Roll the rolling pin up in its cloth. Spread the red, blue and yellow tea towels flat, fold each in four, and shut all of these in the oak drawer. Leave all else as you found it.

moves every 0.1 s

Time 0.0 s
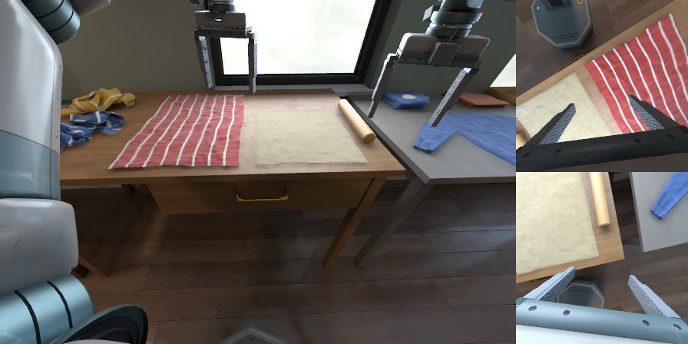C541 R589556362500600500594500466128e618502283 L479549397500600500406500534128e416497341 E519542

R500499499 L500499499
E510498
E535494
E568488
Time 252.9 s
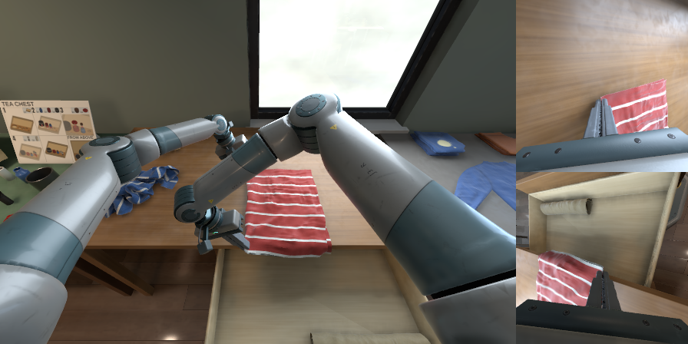C545 R489654318545589500411545502003e529551336 L490654406545589502589455499003e412575336 E500545

L501499499
L501499499500500500500
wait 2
R502499499 L502499499
hold
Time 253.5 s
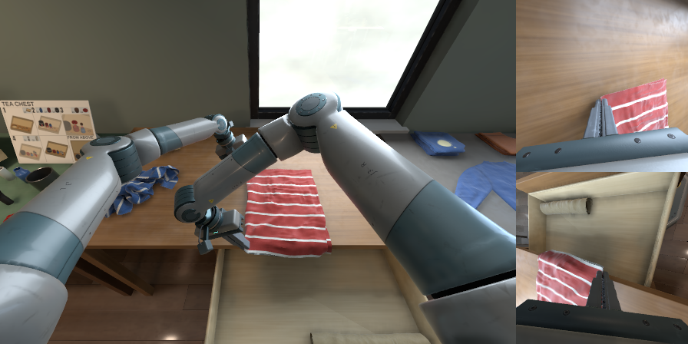C545 R489653319545589501411545502003e529550336 L491654406545589501589455499003e413575336 E500545

hold
hold
hold
R501499499500500500517 L501498499500500500517
hold
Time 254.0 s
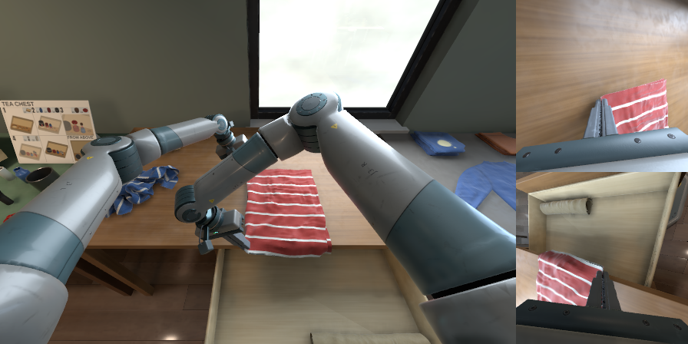C545 R489653319545589501411545502005e530550337 L491654406545589501589455499014e413575336 E500545

hold
hold
hold
L501499498
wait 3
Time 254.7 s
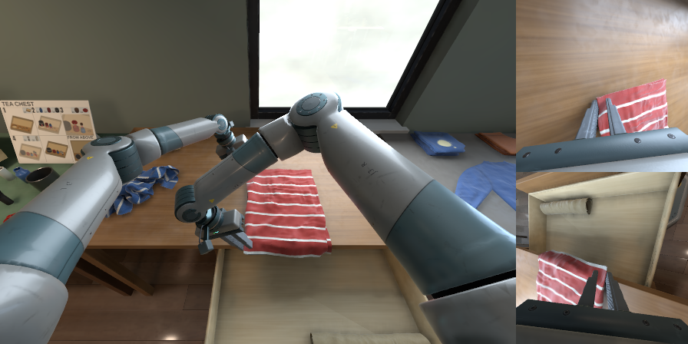C545 R489653319545589501411545502020e530550337 L491654406545589501589455499020e413575336 E500545

R500498499 L500498499
R494494499 L495493499
R488488500 L488487499
R485476500500500502500 L481477499500497502500e485484499
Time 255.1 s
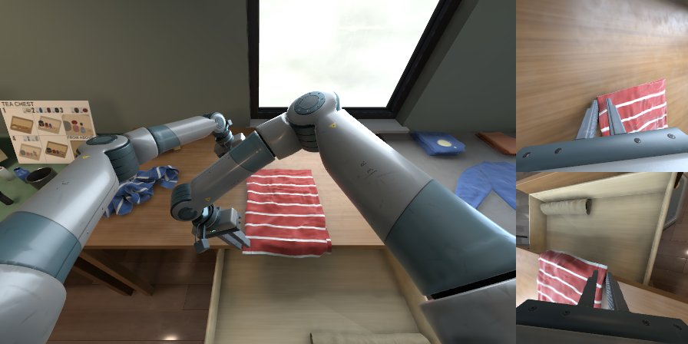C545 R487651319545589501411545502020e528550336 L488651406545589501589455499020e411574336 E500545

R487465499500500504500 L478469498499495503500e482476499
R497456500500500508500 L479464498499491506500
R508452501500500511500 L483463496498488508500
R519450503499500512500 L487465495498486509500
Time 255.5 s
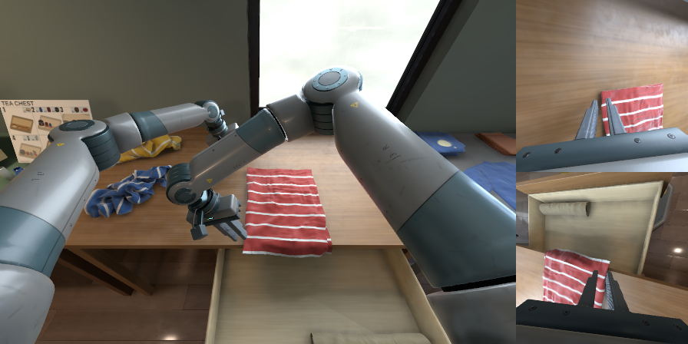C545 R486636319536593501407536502020e534540337 L482639406538592505592461510020e405564336 E500545

R524452504499500512500 L490468494498484509500
R527456505498499511500 L493473493498483507500
R529461506499498510500 L496476493498482505500
R533465508499497509500 L498479492498481503500
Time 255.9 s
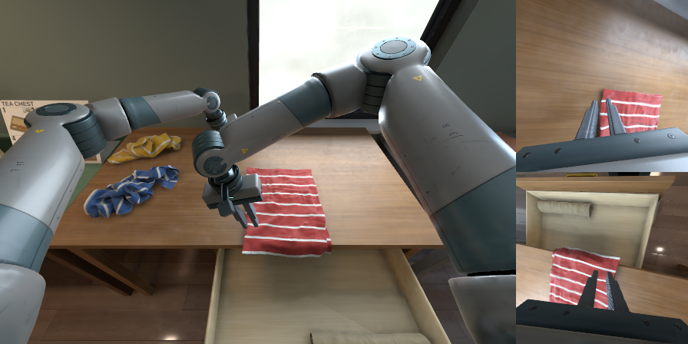C545 R495621321523597500403523500020e555529338 L479630404530595510590469530020e401555335 E500545

R536468510499496508500 L499480491498480503500
R539469512499495507500 L500481490499480502500
R542471514499495507500 L500482489499480502500e497479498
R545473515499495507500 L499484489499480501500
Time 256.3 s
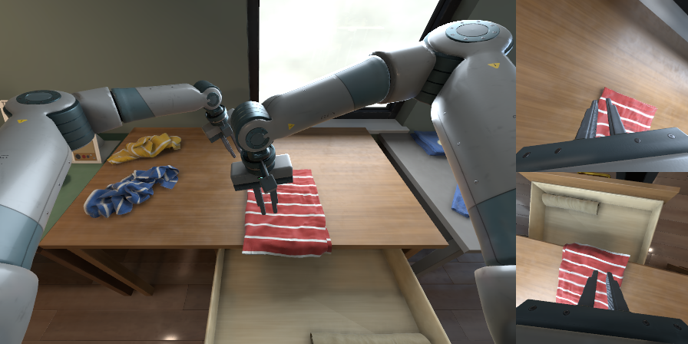C545 R508611326514599501401514494020e577523335 L478624401524596515581472551020e399548334 E500545

R547476516499495507500 L499486488499481501500
R549480517499495507500 L499488487499481501500
R549483518500496506500 L500490487499482501500
R548487518500496506500 L500492487499483501500
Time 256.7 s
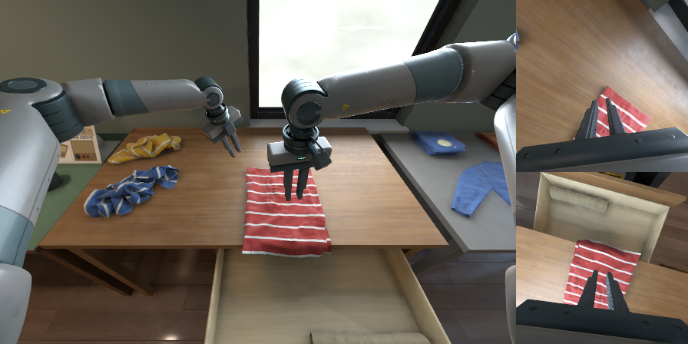C545 R525604332505600500401505488020e602523326 L478621397519596519568473568020e397542334 E500545

R545489517500496505500e554506472 L499495487499484501500
R538493514500497504500 L499496489499487501500
R529495511500498503500 L499498491499490501500
R517498506 L499499494
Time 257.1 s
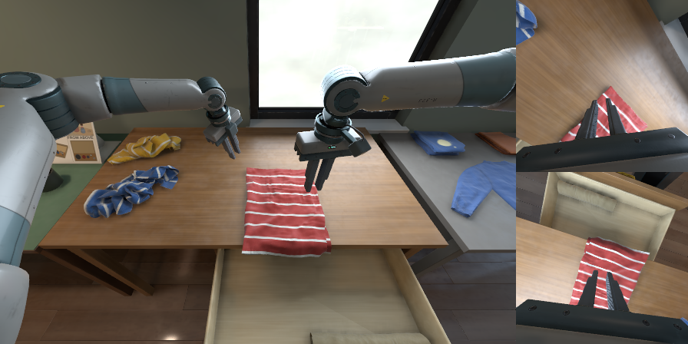C545 R537602337500600500401500485020e618525317 L477620394515597521557474578020e397540333 E500545

hold
hold
hold
hold
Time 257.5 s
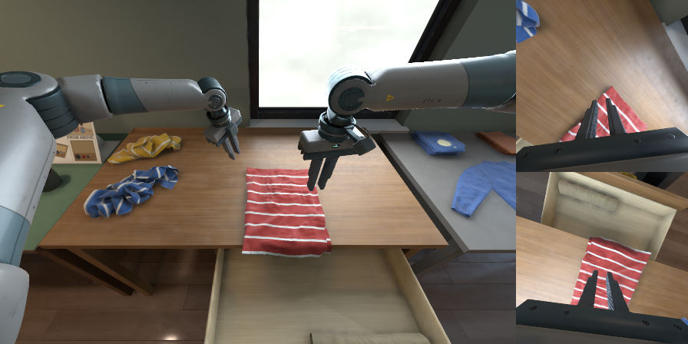C545 R539602337500600500401500484020e620526316 L477620393515597521556475579020e397540333 E500545

hold
hold
hold
R499499499 L499499499
hold
hold
R499499498
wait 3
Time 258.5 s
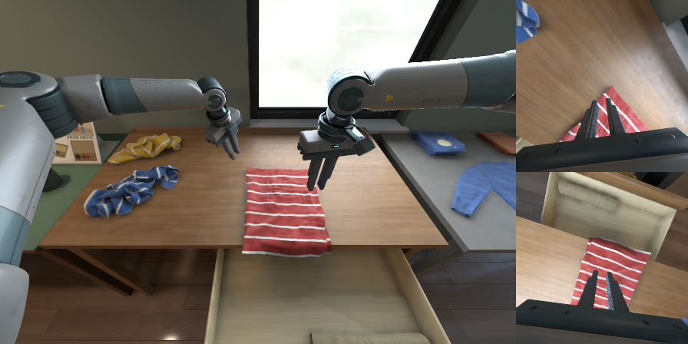C545 R538602337500600500401500484020e620526316 L477620393515597521557475579020e397540333 E500545

B498500500
B490498500
B478496500
L500496496501500500500 B467495500
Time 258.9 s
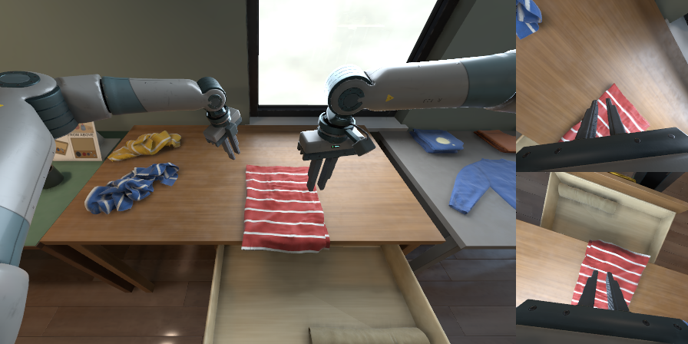C545 R538602336500600500401500484020e620525316 L477620392515597520557475579020e397539333 E500545

B457493500
B449492500
B443491500
B439490500
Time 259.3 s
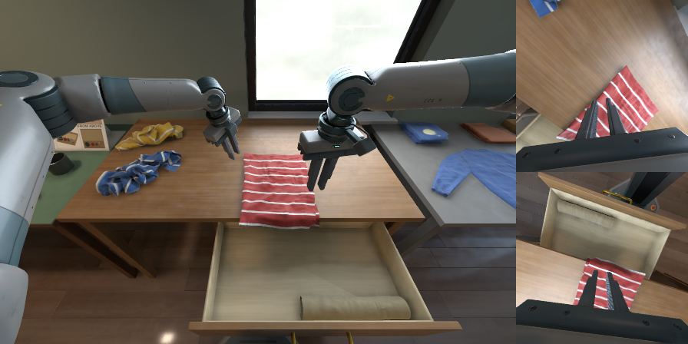C545 R538602337500600500401500484020e620526319 L477619393515597521557474578020e396539336 E500545

B436489500
B435490500
R500499499 B436490500
B440490500
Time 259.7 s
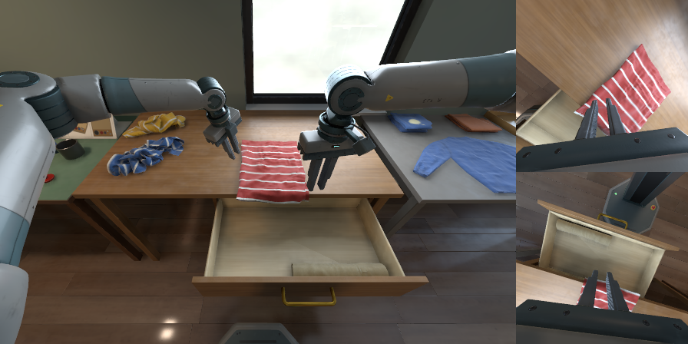C545 R538602337500600500401500484020e619526320 L477619394515597521557474578020e396540337 E500545

B446491500
B453493500
B462494500
B472495500
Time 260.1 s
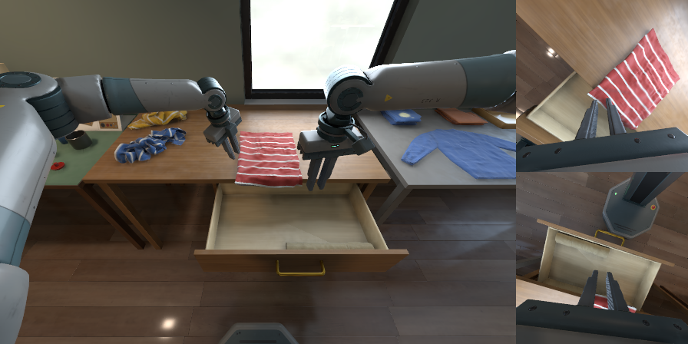C545 R538602338500600500401500484020e619526319 L477619394515597521556474578020e396540336 E500545

B483497500
hold
hold
B500500500
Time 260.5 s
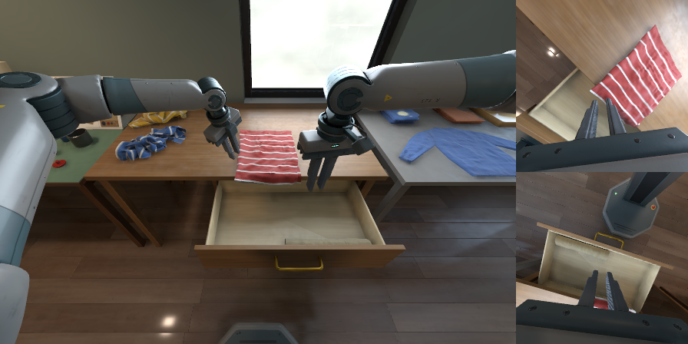C545 R538602338500600500401500485020e620526316 L477620394515597521556474578020e397540333 E500545

R499499498
R498498494500500501500
R494500493499499503500
R490504494498499505500
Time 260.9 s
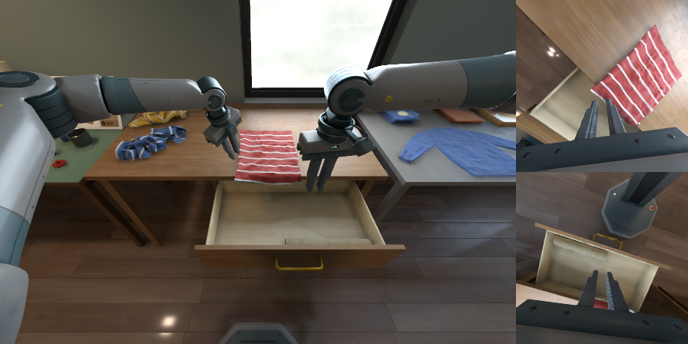C545 R537602337498600499401498484020e620526317 L477619393515597521557474578020e396539334 E500545

R485507493497498507500e500508502
R480507491496498509500e500508502
R475508487495497512500e500511502
R471507484494497514500e502515502
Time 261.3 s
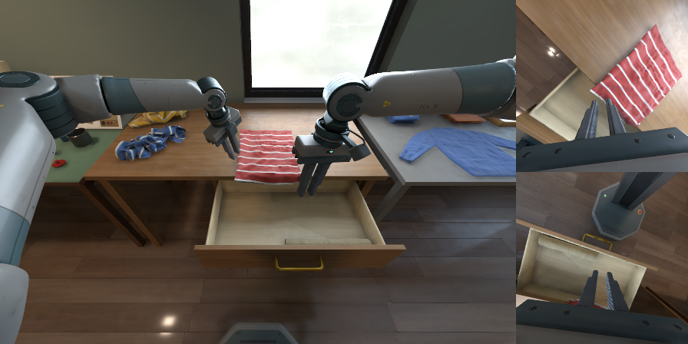C545 R530605334487599494403486482020e620529317 L477620393515597521557474578020e397539333 E500545

R467507483494497516500e505516501
R463505483493497519500e504517501
R459504482493498521500e504520501
R457501482493499523500e505522500
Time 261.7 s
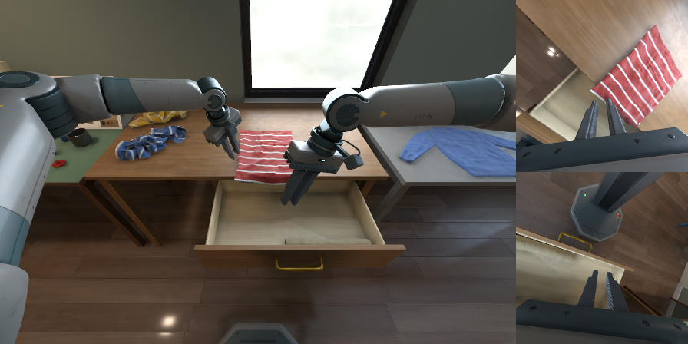C545 R517608328466593486409464481020e622534317 L477620393515597521557474578020e396540333 E500545

R455497483493500524500e505523500
R453493484492501526500e505525500
R453489487493503527500e506528499
R453485491493505529500e506529498
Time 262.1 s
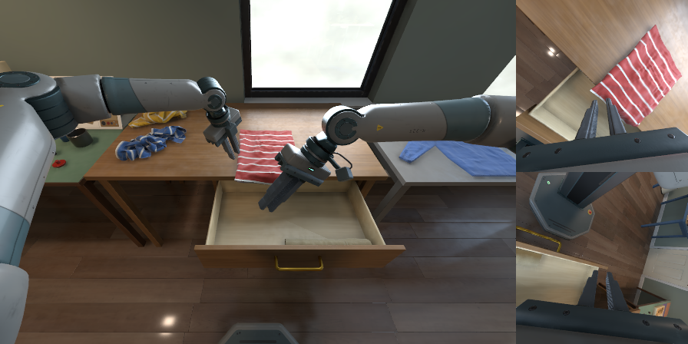C545 R501606323440577480424437486020e623542317 L477620393515597521557474578020e396540333 E500545

R455480496494507530500e508530496
R458477502494509530500e507531497
R463474509495512530500e506531495
R468473516495515529500e507532494
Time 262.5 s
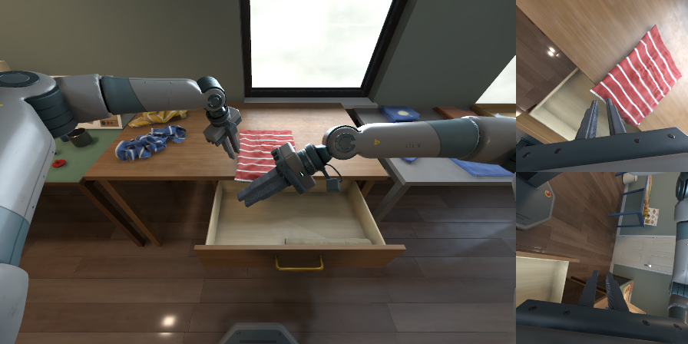C545 R487598325415550484450413498020e625551316 L477619393515597521557474578020e396540333 E500545

R475474523496518528500e508534492
R482475530496520527500e508536491
R490477537497523525500
R498482544497525522500
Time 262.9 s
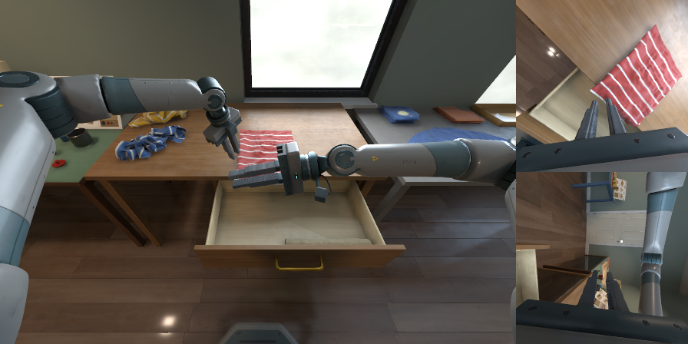C545 R481589336402521504480403510020e628560313 L477620393515597521557474578020e396539333 E500545

R507488548497528520500e506533489
R515493551497530517500e506533488
R523500553497531515500e505532488
R530506554496532511500e504528489
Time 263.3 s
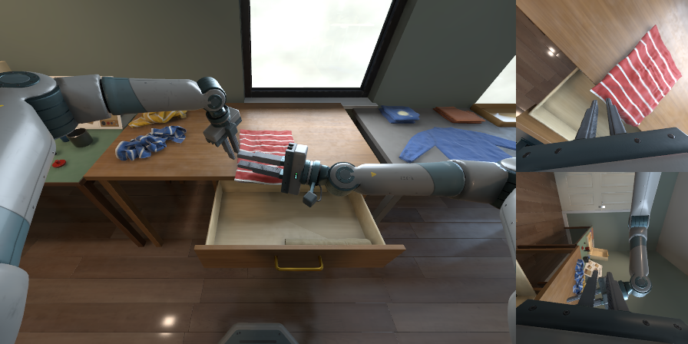C545 R487588354407502538505401517020e630571309 L477620393515597521557474578020e396540333 E500545

R536512552495532508500e502524491
R540517549494532505500e500521493
R542521546493532502500e498518496
R543525541492531500500e494516499
